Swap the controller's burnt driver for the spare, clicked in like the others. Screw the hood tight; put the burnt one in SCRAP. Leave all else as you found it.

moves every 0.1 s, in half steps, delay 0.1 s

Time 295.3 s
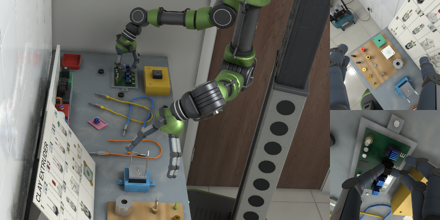C538 R494815726510600501584491553021t500492645i512544646m488515647e583731713 L518753520466583456420500561126t500575645i512426647m488426647e583733610

R506496501499500511500
R508496502499500515500
R508496502499498515500
R509494500498500517500
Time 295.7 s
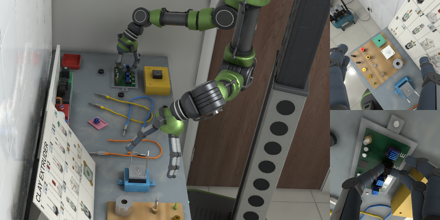C538 R494814726504600500585497553021t500491646i512544646m488515647e587732712 L518752520466583456420500561126t500575645i512426647m488426647e583733610

R511494501499500515500
R511494501498500517500
R511494501499500515500
R511494501498500517500
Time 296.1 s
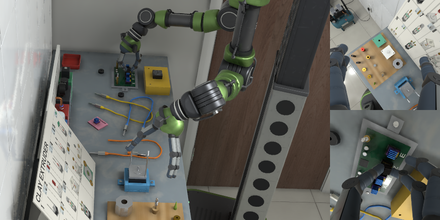C538 R495813726494600500585505553021t500491646i512544646m488515648e592733711 L518752520466583456420500561126t500575645i512426647m488426647e583733610

R508494502499500515500
R508494502
R506492501
R502488501501498498500
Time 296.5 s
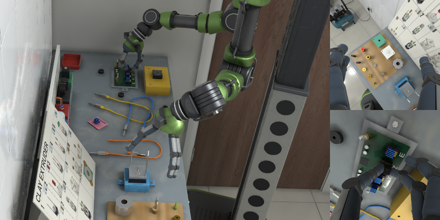C538 R496813726489599499584510553021t500491646i512544646m488515648e596733710 L518752520466583456420500561126t500575645i512426647m488426647e583733610

R500482500501498489500
R494474499502500474500
R489470499504500462500
R489474499502500465500
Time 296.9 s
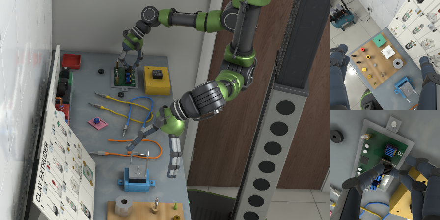C538 R495809726502600500584498554021t500491646i512544646m488515648e591733711 L518752520466583456420500561126t500575645i512426647m488426647e583733610

R496484500503500477500
R500492500
hold
hold
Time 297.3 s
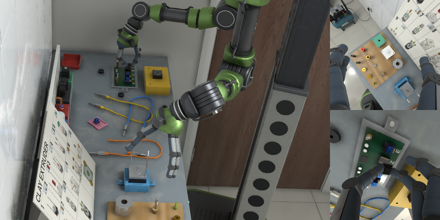C538 R495808726509600501584492553021t500491646i512544646m488515648e586732712 L518752520466583456420500561126t500575645i512426647m488426647e583733610

hold
R492474503501500516500
R478450505504498533500
R452428507508496551500
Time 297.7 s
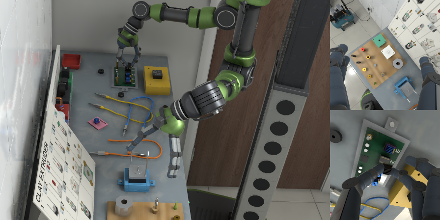C538 R493804727500600502584499554021t500491646i512544646m488515648e589732712 L518752520466583456420500561126t500575645i512426647m488426647e583733610

R428422509510492561500
R402434514511490559500
R382452517510488552500
R368468519509488536500
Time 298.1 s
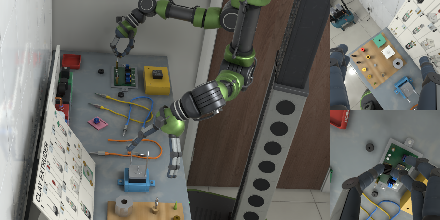C538 R480795728473596506579518558021t500491646i512544646m488515648e591733711 L519752520466583456420500561126t500575645i512426647m488426647e583733610

R361474520505488521500
R358476521504488504500
R360476522503488495500
R361474520503488495500
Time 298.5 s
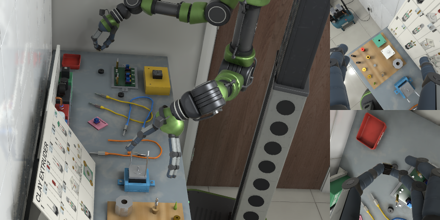C538 R455791732467594507574521564021t500491646i512544646m488515648e572728716 L518752521466583456421500561126t500575645i512426647m488426647e583733610

R366474518504488497500
R377476517503488504500
R396478515504490506500
R430484510503494508500
